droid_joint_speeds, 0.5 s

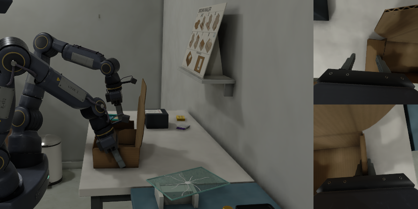R joints -27 22 -8 113 -44 33 49, 481 -119 18, 44 1 -90, 2 -100 0, 9. L joints -18 15 -3 96 -25 65 23, 471 184 110, 21 1 -98, 1 -100 -1, 63. Torso joints 340. Base. Camera 506 -1268 496, 8 97 -22, 100 -8 3

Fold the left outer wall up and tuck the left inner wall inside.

[0.00, 0.00, 0.00, 0.00, 0.00, 0.00, 0.00, 0.92, -0.35, 0.06, 0.01, 0.36, -0.52, -0.56, 0.80, 0.43, 0.000, 0.000, 0.000, 0.000]
